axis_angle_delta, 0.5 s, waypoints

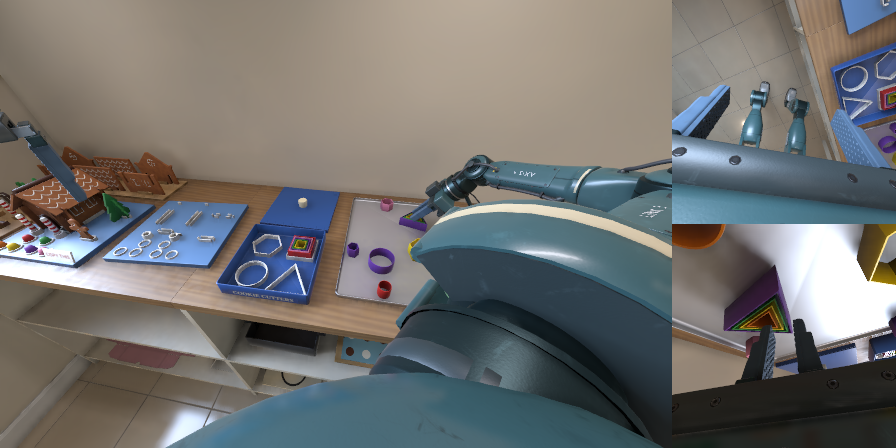R 294 -627 55, 53 18 -83, -32 95 0, 21. L 511 57 323, 0 0 -100, 0 -100 0, 110. Base. Head -46 40. Camera 89 -61 479, 53 -55 -64, -72 -70 0

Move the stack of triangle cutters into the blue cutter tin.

right position: 0.3 -0.1 -1.3; rotation: 0.02 0.17 0.99 0.5
base: 0.0 0.0 0.0
